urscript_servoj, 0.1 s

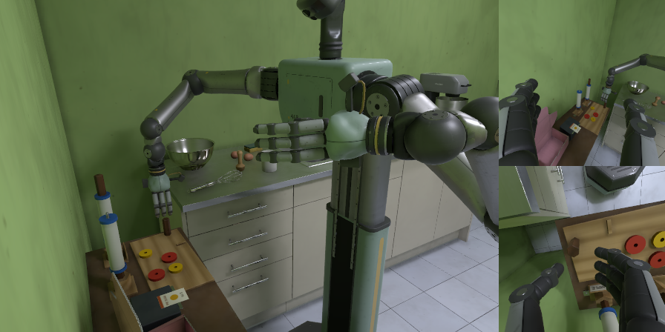R joints 94 63 -120 97 -62 -1 43, 479 -417 130, 1 1 -100, 17 98 1, 47, tips 0 -37 145, 23 28 147, 0 27 147, -23 28 147. L joints -6 53 50 127 -65 38 166, 432 284 570, 46 -88 -7, -89 -46 0, 126, tips 0 76 145, 23 -74 147, 0 -74 147, -23 -74 147. Torso joints 879. Base. Camera 788 753 728, -48 -80 -35, -85 53 -4
servoj([1.6396, 1.1078, -2.1027, 1.7003, -1.0871, -0.0257, 0.7524]) # right
rq_move(161) # right
set_thumb([0.000, -0.037, 0.145]) # right
set_index([0.023, 0.028, 0.147]) # right
set_middle([0.000, 0.027, 0.147]) # right
set_ring([-0.023, 0.028, 0.147]) # right
servoj([-0.1022, 0.9336, 0.8654, 2.2237, -1.1283, 0.6695, 2.9048]) # left
rq_move(0) # left
set_thumb([0.000, 0.076, 0.145]) # left
set_index([0.023, -0.074, 0.147]) # left
set_middle([0.000, -0.074, 0.147]) # left
set_ring([-0.023, -0.074, 0.147]) # left
set_torso([0.879])
set_base([0.000, 0.000, 0.0000])

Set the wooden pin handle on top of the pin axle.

servoj([1.6394, 1.1265, -2.1589, 1.6962, -1.0325, -0.0306, 0.7616]) # right
rq_move(177) # right
set_thumb([0.000, -0.033, 0.144]) # right
set_index([0.023, 0.025, 0.146]) # right
set_middle([0.000, 0.024, 0.146]) # right
set_ring([-0.023, 0.024, 0.146]) # right
servoj([-0.0997, 0.9362, 0.8640, 2.2219, -1.1273, 0.6695, 2.9069]) # left
set_torso([0.878])
